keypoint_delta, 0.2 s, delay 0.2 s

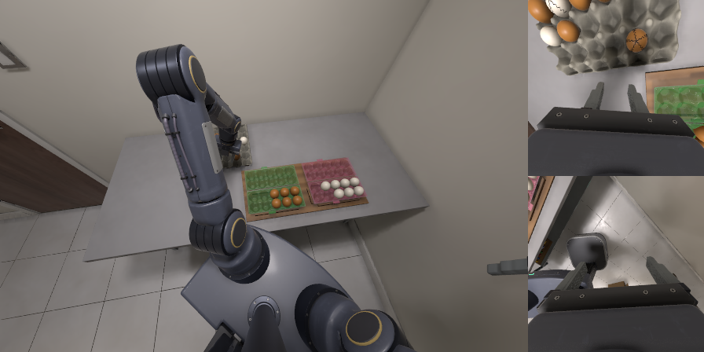R 528 412 -7, 0 100 0, 82 0 -57, 110. L -174 651 502, -22 98 3, 97 22 -12, 44. Base. Head 35 58. Camera 1567, 0 85 53, 100 0 0

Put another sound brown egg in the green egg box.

R500500500500500500500500500 L420501574497499502497498480 B500500500 E500500
